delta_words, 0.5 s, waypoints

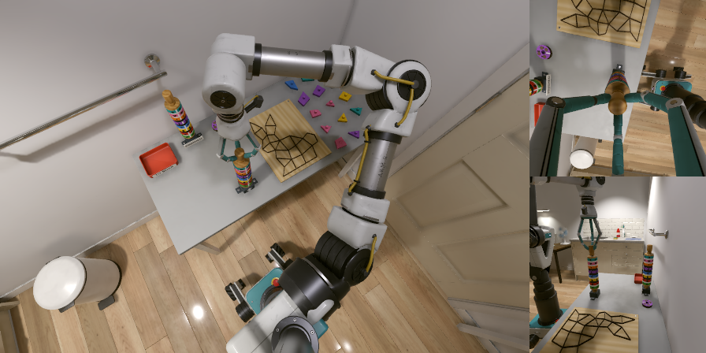R -75 659 325, 0 100 0, 23 0 -97, 24, tips 0 -18 198, 16 9 199, -15 9 199. Camera 1717, 0 93 36, 100 0 0

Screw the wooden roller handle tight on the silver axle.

R up 1 cw 73 close 15t500518494i477486490m523485490
